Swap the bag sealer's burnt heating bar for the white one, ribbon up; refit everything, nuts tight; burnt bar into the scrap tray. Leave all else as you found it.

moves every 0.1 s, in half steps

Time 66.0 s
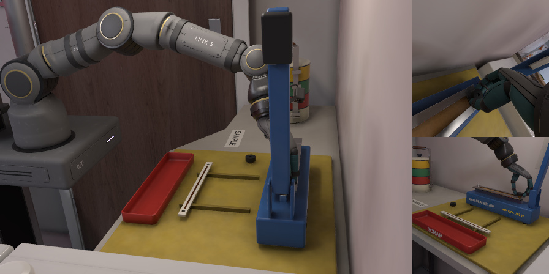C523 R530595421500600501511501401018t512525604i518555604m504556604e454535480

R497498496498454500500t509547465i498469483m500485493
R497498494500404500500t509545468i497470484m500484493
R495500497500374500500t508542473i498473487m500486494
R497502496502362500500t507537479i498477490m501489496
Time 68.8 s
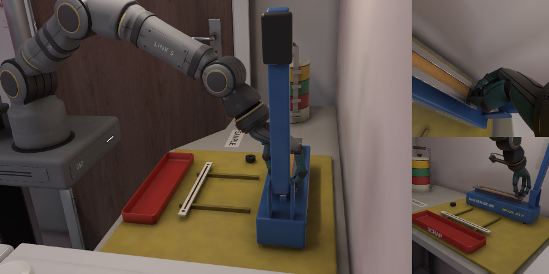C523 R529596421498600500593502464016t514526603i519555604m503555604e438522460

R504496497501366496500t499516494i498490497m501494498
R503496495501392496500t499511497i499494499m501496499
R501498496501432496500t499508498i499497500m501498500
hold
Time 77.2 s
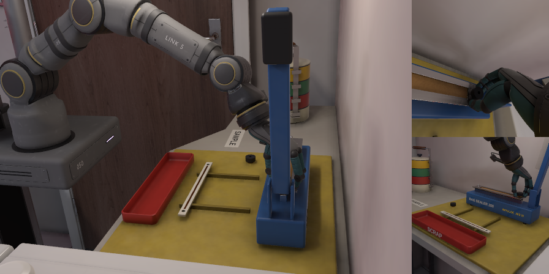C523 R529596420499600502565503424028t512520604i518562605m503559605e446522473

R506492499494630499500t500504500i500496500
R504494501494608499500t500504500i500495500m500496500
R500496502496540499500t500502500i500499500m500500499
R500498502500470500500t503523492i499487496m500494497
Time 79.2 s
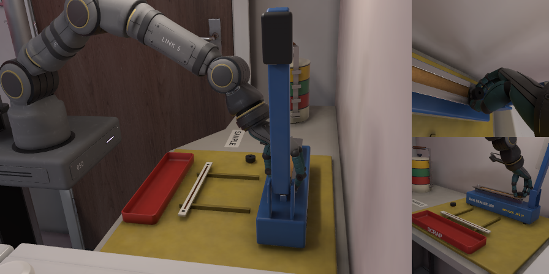C523 R529596421498600502571503430028t511520604i518561605m503560605e444521471

R504492497493634497500t502505500i499497500m500499500
R506492499494622499500t504530490i499480495m501489497
R500496500496570501500t507546474i499467487m500484494
R500498500498498500500t509549463i499467482m500482492
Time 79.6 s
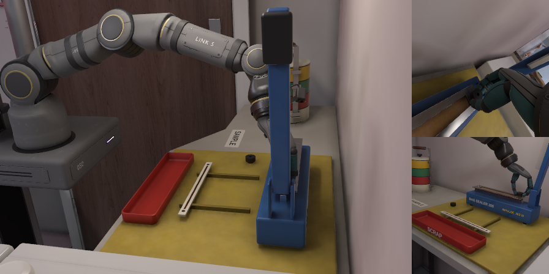C523 R529595421500600500509500400018t511524604i517555604m504554603e454536480

R500498498500432500500t510547465m500486494
R499498496502388500500t511546467i498469483m501486494
R500500498502366500500t511541474i498473487m502489496
R500502498502358500500t510536480i498477490m501492497
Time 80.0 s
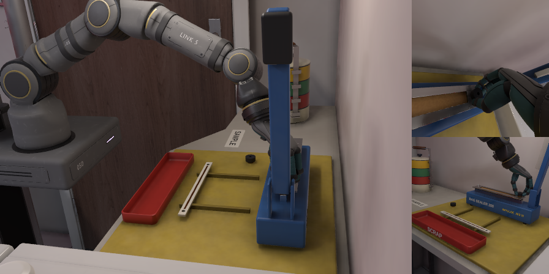C523 R529595421499600501556501417015t509526603i519555604m503552603e448524477

R500502502500356498500t509531485i498481493m501494498
R502500502500356498500t506524490i500485495m500497499
R504498501499358496500t502516495i502489498m501500501
R507496503501366496500t500508498i500494498m501502501
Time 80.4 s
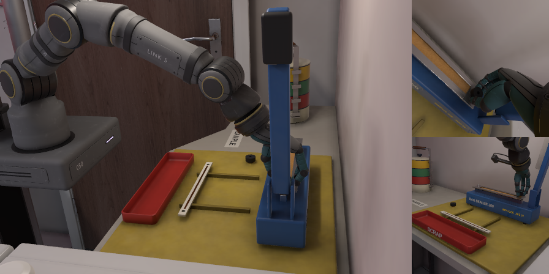C523 R529595420497600500597502475017t514526603i518557605m503553603e436525454

R504496501503408495500t501505499i499496499m500500501
R502498502501484496500t502502499i499500500m500499499
R500498502500558498500t502501499i500502500m500499499
R501500504500608498500t501501499i500502500m500500499
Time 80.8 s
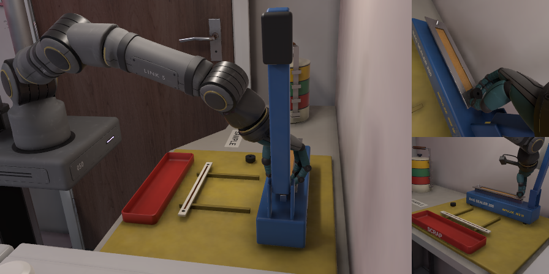C523 R529595420499600500599501515020t513523604i517557605m503554604e435530449

R498502502500632498500t501500499i500503500m500502499
R500498500500640498500t501499500i500503501m500502500
R499494496497642496500t500494501i500506501m500505501
R501492496495644497500t500493501i500507501m500506501e571534623
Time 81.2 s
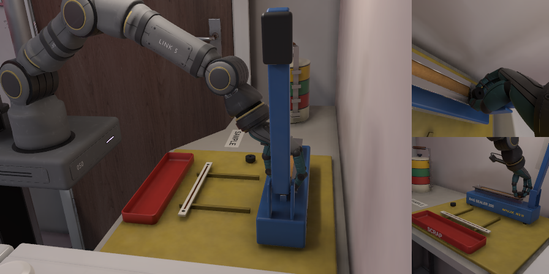C523 R529596421498600502577503436025t513522603i518560605m503558604e443521469

R504490497493638497500t500501501i500497500m501503501e566568587
R506492499494628499500i500495500
R502494500496596499500m500501501
R498498498498526500500t499504500i500495500
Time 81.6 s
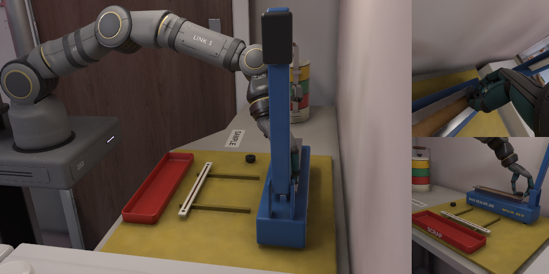C523 R529595420500600500513500401026t513520605i518558605m504560605e454534479

R498500500500456500500t501516496i500491498m500495499
R498500500500402500500t505537482i499477490m500486495
R496502501502376500500t508547469i499470483m500481492
R496502499502362500500t506543473i499472485m500487495
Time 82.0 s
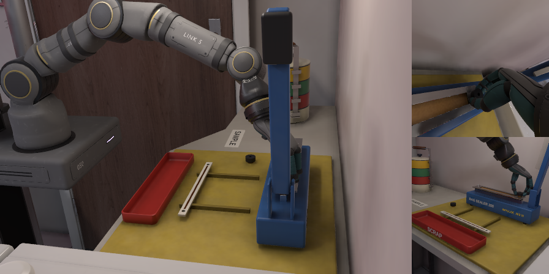C523 R529595421499600501549501413017t515525604i517555605m503554603e448525478

R498502498500358500500t504540476i500471486
R500500500500356498500t501536479i499474488m501490497
R502498500499358496500t499532484i499477491m501492498
R504494497501364496500t498526489i499481493m501493498
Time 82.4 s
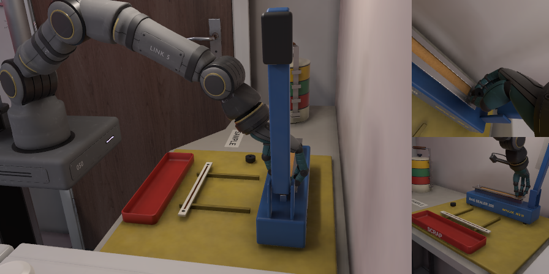C523 R529595421497600500597502477016t514526603i520555605m503555604e437523456

R503494495503378495500t499519493i497487496m501495499
R503496493503416495500t500513496i495495498m501496499
Rt501510497i497497499m501498499
R501498494501484496500t499508498i498498500m501499500
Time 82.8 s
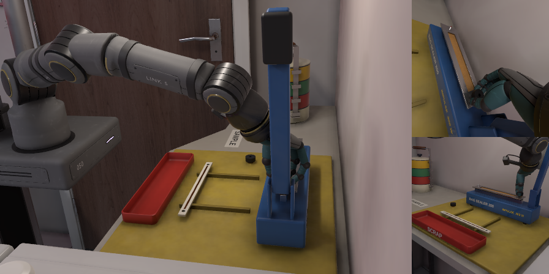C523 R529595421499600500595501532018t513524604i519553605m503556604e437538447

Rt498505499i498499500m501499500
Rt498506499i499497499
Rt498510497i499493498m500497499
R503498495500520500500t499506499i500496499m500498500
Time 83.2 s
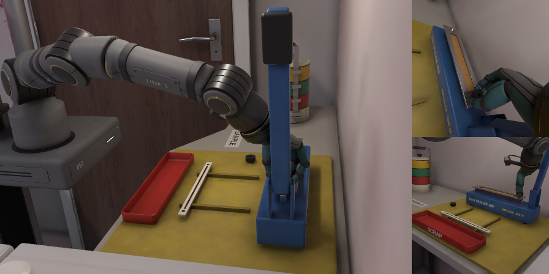C523 R529595421500600500594500534020t513524604i518555605m504557605e437539446

R503498495498556500500t500500499i500500501m499500500
R503498495498596500500t500499500i500501500m500501500
R500502498498622500500t500499500i500502500m500502500
R498502498500636498500t500499500i500502500m500503500
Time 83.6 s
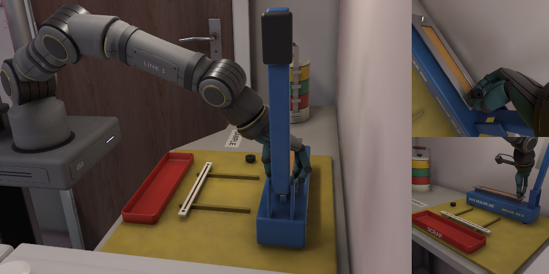C523 R529596421498600500599502490023t513521604i518556606m503557605e436526452

R497498496500640498500t500498500i500503500m500504500
R499494494498642498500t500496500i500505500m500504500
R501492494496644499500m500502500
R504492497494638499500t500503500i499499500m500496500
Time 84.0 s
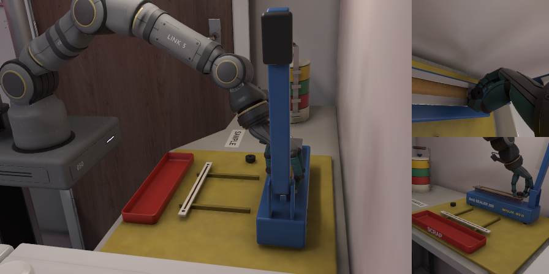C523 R529596420499600503560503420029t513519604i519560605m503561605e446523474

R504492501494626499500t500505500i499500500
R502496500494590499500m500496500
R500498500498520498500t501516495i499489497m500497498
R500500502500450500500t505537483i499475491m500490496
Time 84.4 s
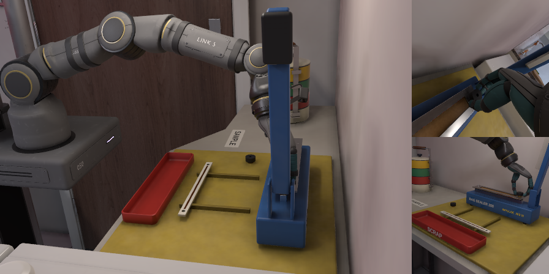C523 R529595420500600500509500400023t512521605i518558605m504556605e454535480

R498502500502398502500t509549466i499466482m500484492
R496502499502372502500t507544472i499472486m500487495
R496502499500360500500t506541475i499473487
R498502500500356498500t504537480i499476489m502490496
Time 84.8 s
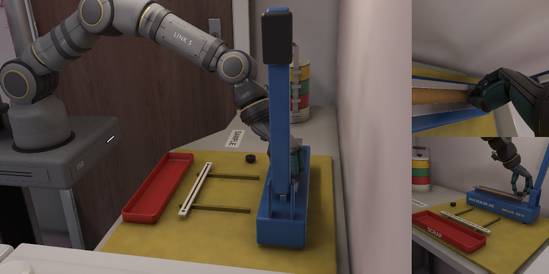C523 R529595421499600501567502426016t514525603i519555604m502553603e445522473

R500502500500356498500t502531485i498480492m502492497
R502498500502358498500t500524491i499484495m502495499
R502496498501364496500t499516495i501488497m501497500
R502496498503388495500t499510498i501493499m500498500
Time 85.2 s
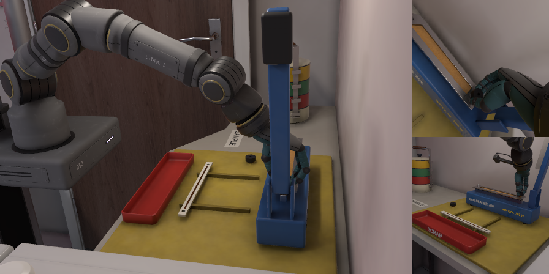C523 R529595421498600499600502498018t512524604i518555605m503554604e436528451

R502498498501460496500t501504499i499498499m500499499
R500500500502538498500t502501499i498501499m500500499
R500502500500598498500t502501499i498502500m500501500
R498502500500628498500t501500499i499503500m500502500
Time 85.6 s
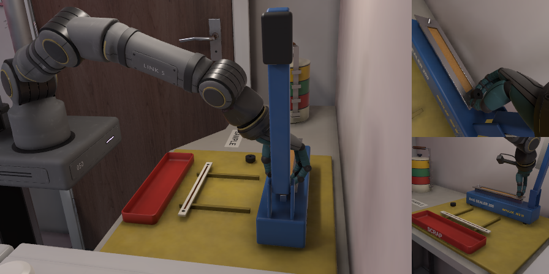C523 R529595421498600500600502497021t513522604i517557604m503555604e435528451

R498500498500638498500t501499500i499503500m500503500
R500494498498642498500t501495500i500505500m500505500
R501492496498642498500t500493501i501506501m500506501
R504490497495640497500t499501501i501503501m500499501
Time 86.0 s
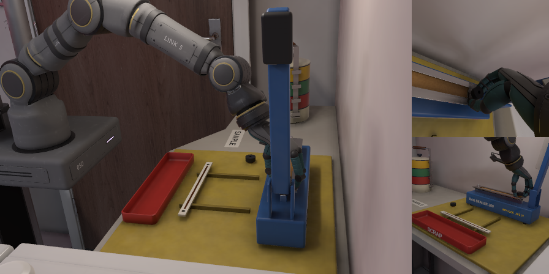C523 R528596420498600502567503425029t514519604i517562605m503560604e445522473

R506490499494630499500
R504492501494612499500m500496500
R500498500496550501500t501508498i500494499
R500500502498478500500t504532487i500479494m500491496
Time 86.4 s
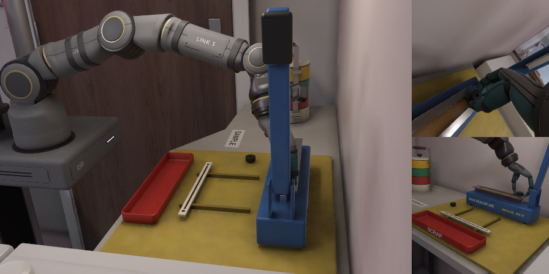C523 R529594420500600500511500401028t512519605i517563605m503557605e454536480

R498502500500416500500t508547471i499467486m501484493
R496502499502380500500t509549463i499468483m501483491
R495502497502364500500t508546469i498472486m501484493
R498502498500358500500t506543472i498474487m500485494
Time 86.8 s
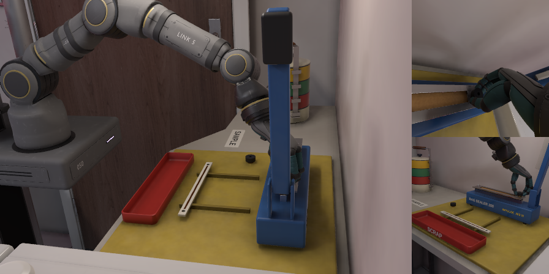C523 R529595421499600501561501421016t514526603i519555604m504554603e447523476

R500502500500356498500t505539477i498477490m500487495
R502500500500356498500t503534482i498480492m500490496
R502498498501360496500t501527488i500484495m501492498
R501496496501370496500t499519493i502489497m501494499
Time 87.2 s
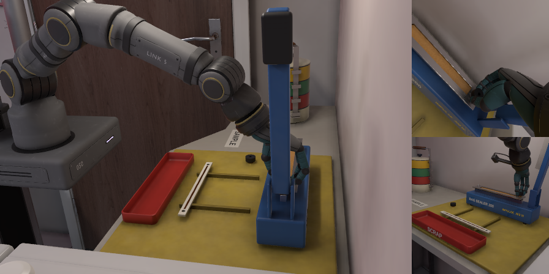C523 R529595421498600499600502491017t515526604i517556604m502554604e436526453

R502496498503430495500t500509498i499495499m501497500
R502498498501508496500t501501500i499500500m500500499
R502500500500580498500t501500499i499501500m500501499
R500502500500618500500t501500499i499502500m500502499
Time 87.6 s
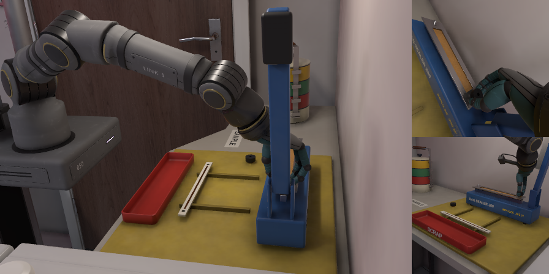C523 R529595421499600500600501504021t515523604i516557604m503555604e435529450

R498502500500636500500t501500499i499503500m500503500
R500498498500640498500t501498500i499504500m500504501
R499492496497642496500t499494500i500506500m500505501e568504639
R501490496495642497500t497497501i502504501m501502501e572546614
